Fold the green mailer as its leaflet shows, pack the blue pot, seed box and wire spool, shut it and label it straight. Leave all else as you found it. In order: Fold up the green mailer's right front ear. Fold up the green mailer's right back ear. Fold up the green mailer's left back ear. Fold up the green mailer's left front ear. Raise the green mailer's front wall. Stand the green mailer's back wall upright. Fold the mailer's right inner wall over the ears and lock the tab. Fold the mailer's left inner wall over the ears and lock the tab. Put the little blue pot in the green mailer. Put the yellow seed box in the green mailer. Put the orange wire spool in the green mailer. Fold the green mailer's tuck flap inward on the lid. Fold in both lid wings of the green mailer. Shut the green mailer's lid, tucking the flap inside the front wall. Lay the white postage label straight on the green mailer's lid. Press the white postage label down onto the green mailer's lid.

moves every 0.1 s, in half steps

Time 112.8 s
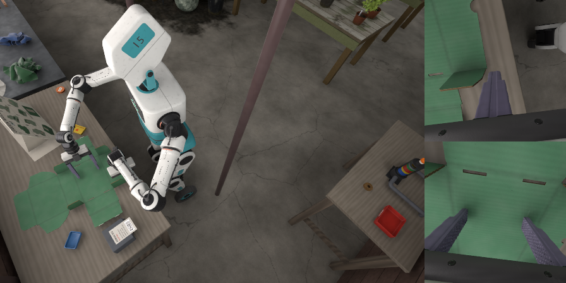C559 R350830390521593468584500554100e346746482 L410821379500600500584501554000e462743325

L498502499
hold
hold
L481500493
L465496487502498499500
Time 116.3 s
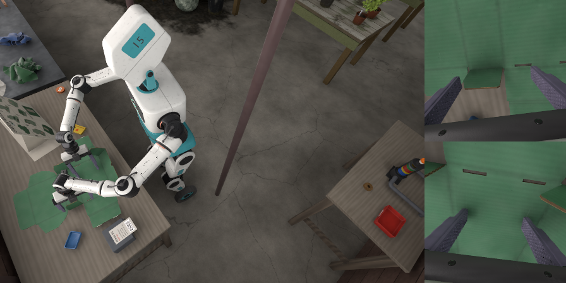C559 R350830390520592468585500553100e346746482 L352822342488599492582514555127e433742339

L498504499
hold
hold
L505502505500504500500
L512498513501506498500
L516486514508504490500
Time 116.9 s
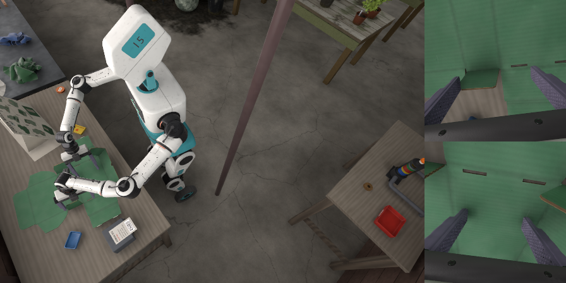C559 R350830390520592468585500553100e346746482 L354821344489599493584513553128e434742338

L520472513513502480500
L525466516516500475500
L528466519516500475500
L533472522513500478500
L538480525511500480500
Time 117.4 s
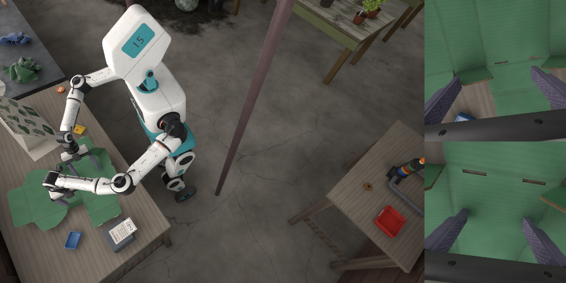C559 R350830390520592468584500554100e346746482 L360810348506600504585493553128e430737340

L544492525508500485500e511492489
L547500527
L547508529
L545514529506500490500
L547520529507500488500
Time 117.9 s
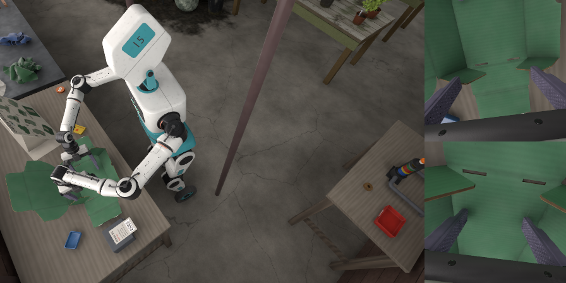C559 R350830390520592468584500554100e346746482 L370807354508600505584490553128e437736335

L547526527
L541534522505500495500
L534538518503500497500
L524534510
L509528504506500492476
